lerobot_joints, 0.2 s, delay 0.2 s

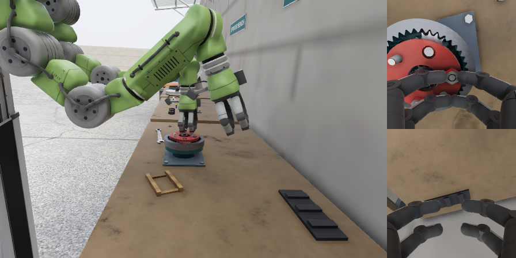R joints 18 2 36 96 127 139 49, 547 -352 197, 40 -13 -91, 48 87 8, 25, tips 18 -21 131, 18 21 130, -18 20 131, -18 -20 131. L joints -21 4 48 55 133 130 35, 535 18 86, 6 -3 -100, 49 87 0, 11, tips 18 14 130, 18 -13 130, -18 -6 130, -18 6 130. Torso joints 786. Base. Camera 257 -848 346, 31 91 -26, 95 -31 5
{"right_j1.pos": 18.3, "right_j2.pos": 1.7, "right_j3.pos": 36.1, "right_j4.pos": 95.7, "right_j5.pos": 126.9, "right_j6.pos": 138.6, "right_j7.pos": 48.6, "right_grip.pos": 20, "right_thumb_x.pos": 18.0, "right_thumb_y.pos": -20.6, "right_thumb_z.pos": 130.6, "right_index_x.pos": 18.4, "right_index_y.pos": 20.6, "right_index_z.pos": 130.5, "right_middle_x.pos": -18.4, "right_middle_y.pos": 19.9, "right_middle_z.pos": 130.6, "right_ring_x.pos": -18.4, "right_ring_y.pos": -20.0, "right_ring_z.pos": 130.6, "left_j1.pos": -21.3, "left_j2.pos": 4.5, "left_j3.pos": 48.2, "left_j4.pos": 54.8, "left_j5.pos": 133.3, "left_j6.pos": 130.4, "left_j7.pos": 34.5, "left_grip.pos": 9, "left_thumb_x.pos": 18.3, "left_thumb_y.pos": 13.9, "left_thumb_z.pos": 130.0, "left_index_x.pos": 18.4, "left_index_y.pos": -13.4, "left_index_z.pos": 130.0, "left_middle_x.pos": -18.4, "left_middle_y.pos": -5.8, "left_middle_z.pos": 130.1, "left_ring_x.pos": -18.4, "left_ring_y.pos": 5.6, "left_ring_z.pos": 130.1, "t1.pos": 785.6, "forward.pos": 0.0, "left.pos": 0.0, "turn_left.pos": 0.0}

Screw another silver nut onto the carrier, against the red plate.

{"right_j1.pos": 18.3, "right_j2.pos": 1.7, "right_j3.pos": 36.1, "right_j4.pos": 95.6, "right_j5.pos": 126.9, "right_j6.pos": 138.6, "right_j7.pos": 48.6, "right_grip.pos": 20, "right_thumb_x.pos": 18.0, "right_thumb_y.pos": -20.5, "right_thumb_z.pos": 130.6, "right_index_x.pos": 18.4, "right_index_y.pos": 21.2, "right_index_z.pos": 130.4, "right_middle_x.pos": -18.4, "right_middle_y.pos": 20.1, "right_middle_z.pos": 130.7, "right_ring_x.pos": -18.4, "right_ring_y.pos": -20.2, "right_ring_z.pos": 130.4, "left_j1.pos": -20.5, "left_j2.pos": 0.8, "left_j3.pos": 55.3, "left_j4.pos": 49.4, "left_j5.pos": 138.9, "left_j6.pos": 129.3, "left_j7.pos": -19.1, "left_grip.pos": 0, "left_thumb_x.pos": 18.3, "left_thumb_y.pos": 5.9, "left_thumb_z.pos": 126.1, "left_index_x.pos": 18.4, "left_index_y.pos": 0.0, "left_index_z.pos": 123.2, "left_middle_x.pos": -18.4, "left_middle_y.pos": 6.1, "left_middle_z.pos": 122.9, "left_ring_x.pos": -18.4, "left_ring_y.pos": -6.3, "left_ring_z.pos": 122.9, "t1.pos": 785.5, "forward.pos": 0.0, "left.pos": -0.1, "turn_left.pos": 0.0}
